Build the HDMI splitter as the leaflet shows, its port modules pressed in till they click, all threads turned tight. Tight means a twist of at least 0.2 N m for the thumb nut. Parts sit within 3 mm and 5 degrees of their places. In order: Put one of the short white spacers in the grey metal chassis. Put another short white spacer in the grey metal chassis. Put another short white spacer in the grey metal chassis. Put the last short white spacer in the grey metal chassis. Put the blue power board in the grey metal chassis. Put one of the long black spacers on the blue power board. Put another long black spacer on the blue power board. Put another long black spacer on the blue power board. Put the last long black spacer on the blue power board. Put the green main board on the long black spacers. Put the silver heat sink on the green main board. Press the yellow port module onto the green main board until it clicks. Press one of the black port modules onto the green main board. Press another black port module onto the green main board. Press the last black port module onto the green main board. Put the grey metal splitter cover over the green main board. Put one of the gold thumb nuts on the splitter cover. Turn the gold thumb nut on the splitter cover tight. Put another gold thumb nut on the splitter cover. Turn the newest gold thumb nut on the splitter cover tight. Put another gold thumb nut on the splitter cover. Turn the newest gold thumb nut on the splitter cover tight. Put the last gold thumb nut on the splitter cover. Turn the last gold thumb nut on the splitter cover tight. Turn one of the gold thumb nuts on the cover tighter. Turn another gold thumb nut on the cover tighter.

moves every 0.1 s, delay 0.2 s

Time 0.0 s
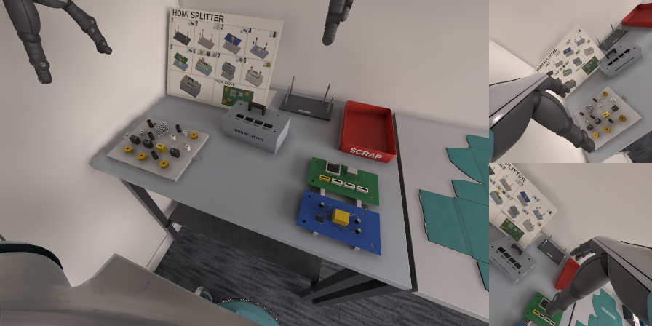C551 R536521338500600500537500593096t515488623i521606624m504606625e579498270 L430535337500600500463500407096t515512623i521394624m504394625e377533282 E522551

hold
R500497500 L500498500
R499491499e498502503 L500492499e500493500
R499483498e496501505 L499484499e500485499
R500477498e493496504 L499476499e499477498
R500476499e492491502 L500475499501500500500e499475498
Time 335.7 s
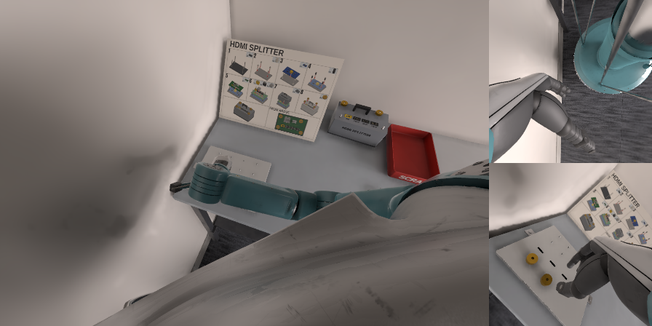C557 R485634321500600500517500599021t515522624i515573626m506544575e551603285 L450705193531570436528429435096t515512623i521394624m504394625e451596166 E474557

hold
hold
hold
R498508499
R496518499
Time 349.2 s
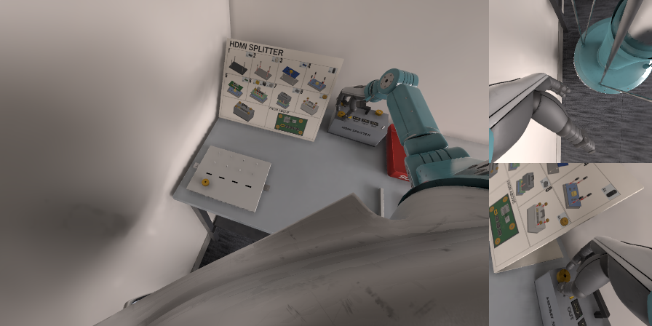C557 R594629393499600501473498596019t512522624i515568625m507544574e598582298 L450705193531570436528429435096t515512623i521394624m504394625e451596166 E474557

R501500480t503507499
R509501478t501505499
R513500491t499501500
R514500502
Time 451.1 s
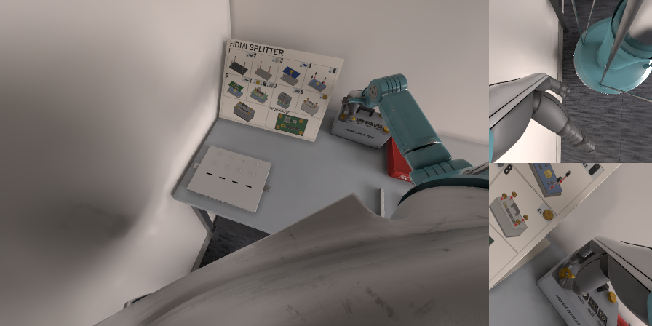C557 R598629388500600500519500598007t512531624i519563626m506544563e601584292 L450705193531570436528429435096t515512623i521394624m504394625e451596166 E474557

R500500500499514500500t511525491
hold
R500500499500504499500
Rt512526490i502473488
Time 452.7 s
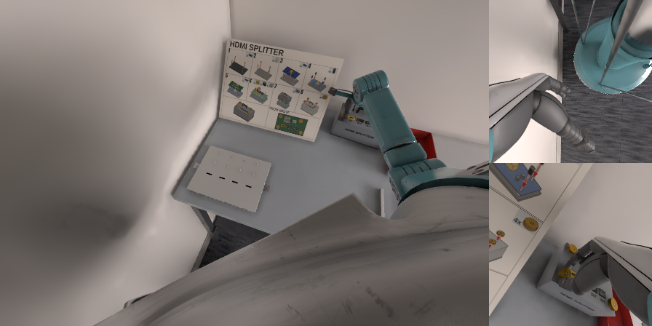C557 R598629388500600500556500583008t514530624i519563626m506545562e593588295 L450705193531570436528429435096t515512623i521394624m504394625e451596166 E474557

R499500499500512500500
R499500499500512500500
hold
R499500500
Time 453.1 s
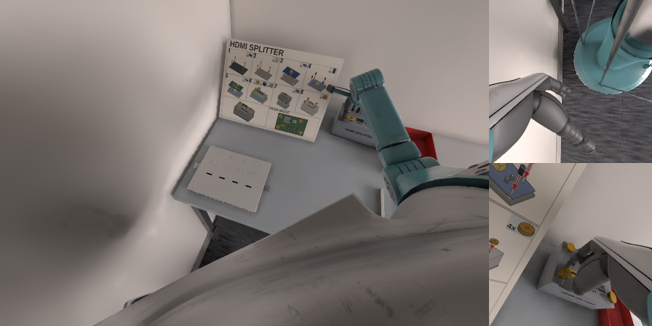C557 R598629388500600500565500576009t515530624i519563626m506545562e591589296 L450705193531570436528429435096t515512623i521394624m504394625e451596166 E474557

hold
hold
R498500500500508500500
R497500500500514500500
R497500501500511500500
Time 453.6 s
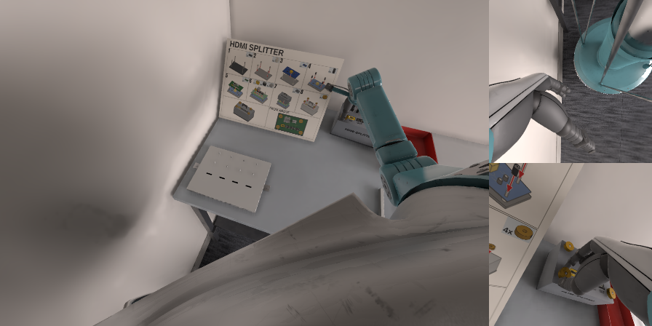C557 R598629388500600500568500573009t516530624i519563626m506545562e589589297 L450705193531570436528429435096t515512623i521394624m504394625e451596166 E474557

hold
hold
R498500501500507500500
R498500501500512500500
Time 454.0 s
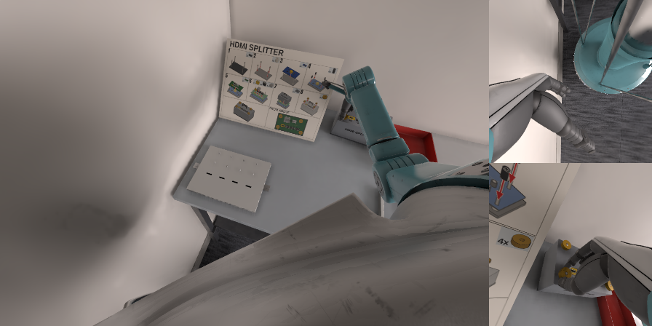C557 R597629388500600500577500564009t516530624i519563626m506545562e586589300 L450705193531570436528429435096t515512623i521394624m504394625e451596166 E474557

R498500501500510500500
hold
hold
R498500501500507501500
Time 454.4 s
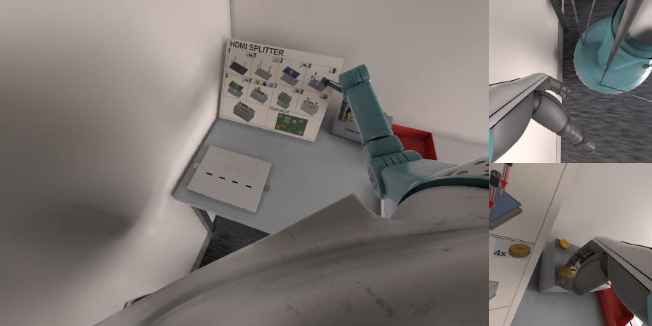C557 R597629388500600500584500555009t515530624i519563626m506545562e583589301 L450705193531570436528429435096t515512623i521394624m504394625e451596166 E474557

R498500501500512501500
R498500501500509500500
Rt503521492i502473488
Rt491510497i501481492
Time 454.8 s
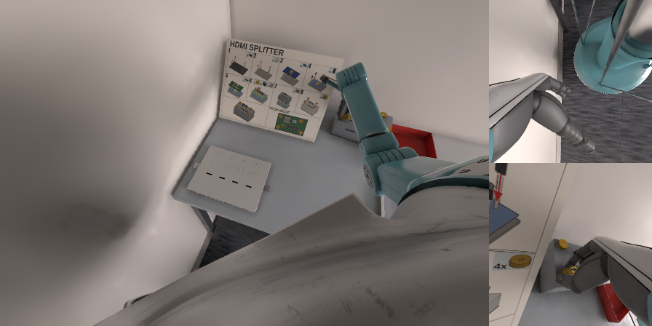C557 R597629389500600500588500548005t523533623i519563626m506545562e581589303 L450705193531570436528429435096t515512623i521394624m504394625e451596166 E474557

Ri502487494
Rt490503500i502489496
Rt490500501i501493497
Rt488488506i498510503m500498512
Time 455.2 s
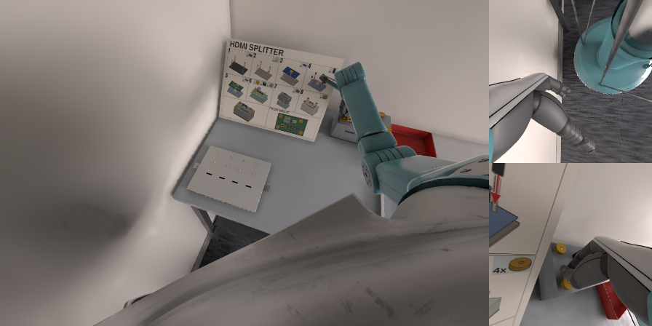C557 R597629389500600500589500546000t527549618i517549622m506545562e581588304 L450705192531570436528429435096t515512623i521394624m504394625e451596166 E474557

Rt489491505i498510503
Rt490493505
Rt493497503
Rt494498502
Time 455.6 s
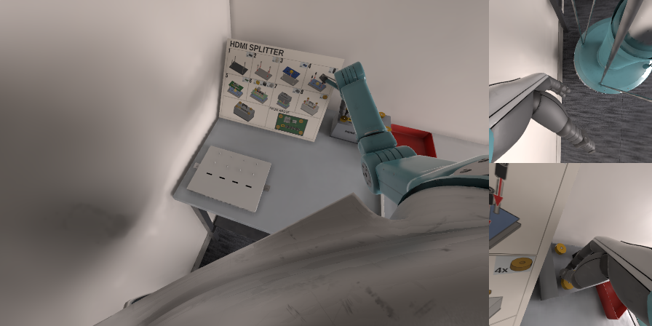C557 R597629389500600501589500546000t522545622i516558625m506543573e581588304 L450705193531570436528429435096t515512623i521394624m504394625e451596166 E474557

R500500499500500500500t494497500i500497499
Rt495502499i502491498m500500498
Rt496507497i502487496m500500497
R501500499t496508497i502488496m500500497
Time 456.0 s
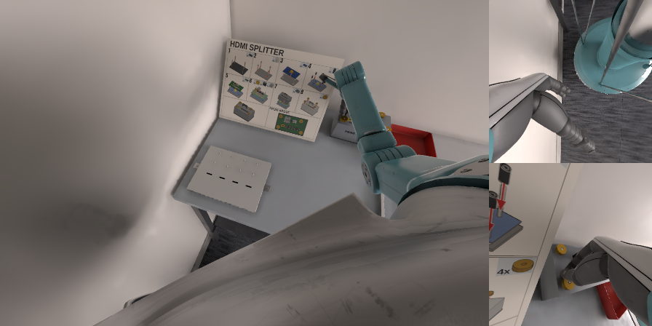C557 R597629389500600501589500545000t521545623i516559625m506543574e580588304 L450705193531570436528429435096t515512623i521394624m504394625e451596166 E474557

Rm500500497
R501497499t496506497i501491497
R501488499t496497499i500499499m500500499
R501481499500498500500t495484501i499511501m500500502
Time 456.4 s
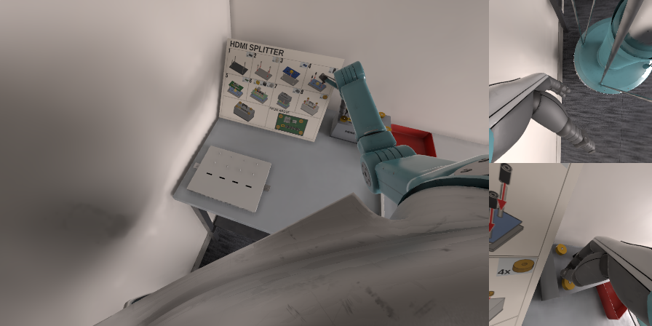C557 R597629389500600501589500546000t520546623i516555625m506543570e580588304 L450705193531570436528429435096t515512623i521394624m504394625e451596166 E474557

R501482499500492500500t495477501i498517501m500499503
R500488499500486500500
R500492498500483500500i499509501m500500502
R500494497500482500500
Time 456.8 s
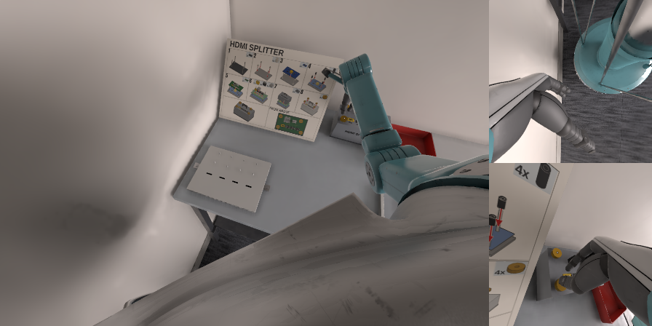C557 R597622389500600500585500552010t516529624i515567626m506543572e582588304 L450705193531570436528429435096t515512623i521394624m504394625e451596166 E474557

R500496495500482500500m500501501
R499498494500482500500t500500501m500501501
R499501494500482500500
R500503495500482500500
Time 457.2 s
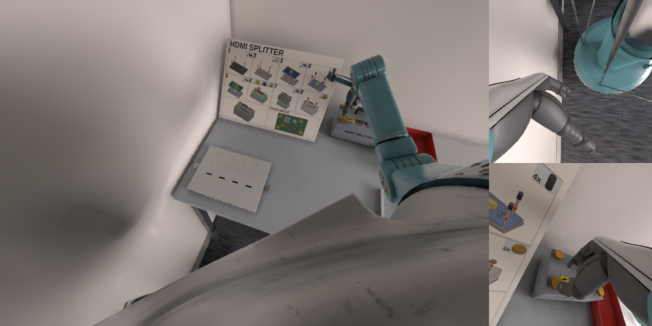C557 R597620387500600500569500572021t515522624i515573626m507543574e588588299 L450705193531570436528429435096t515512623i521394624m504394625e451596166 E474557

R500503497499484500500
R500503498499488500500
R500503499500491500500
R500502498500494501500
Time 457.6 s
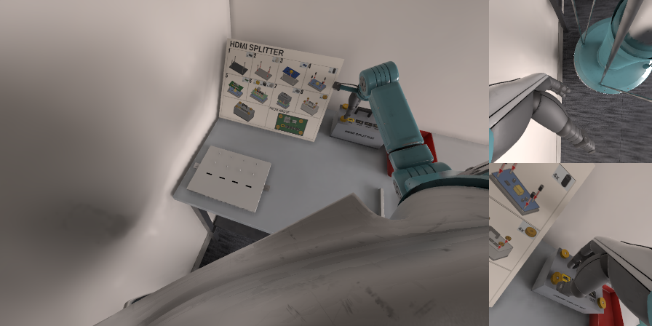C557 R596621385501600500549500587020t515522625i515573626m507544574e594588293 L450705193531570436528429435096t515512623i521394624m504394625e451596166 E474557

R500501499
hold
hold
hold
